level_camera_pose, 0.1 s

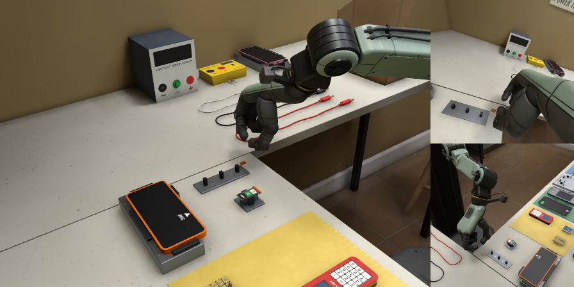R 41 420 679, -28 95 -13, -39 1 92, 7, tips 23 37 129, 24 73 131, 8 53 89, -13 48 80. Camera 461, -3 52 85, 100 6 0
R510605420472595487461501592007t500500500i500500500m500500500r500500500

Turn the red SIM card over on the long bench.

R510608420472595487461501592004t500502500
